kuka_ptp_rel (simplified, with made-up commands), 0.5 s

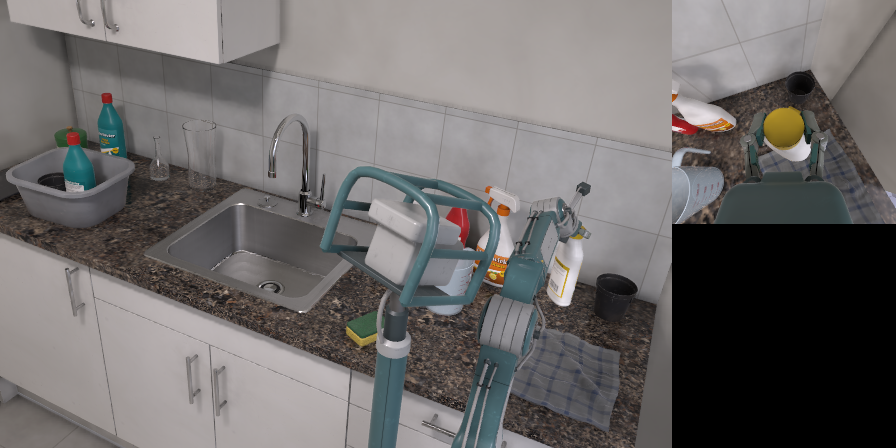R joints -2 10 75 -27 41 -148, 638 -34 1323, 81 -27 -52, -31 -95 0, 38. Base. Camera -881 -142 2088, 78 40 -49, 47 -88 5

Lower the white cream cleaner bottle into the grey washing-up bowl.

PTP_REL {A1 1.54, A2 -14.50, A3 10.77, A4 0.16, A5 4.45, A6 -0.26}
GRIP(0.0)
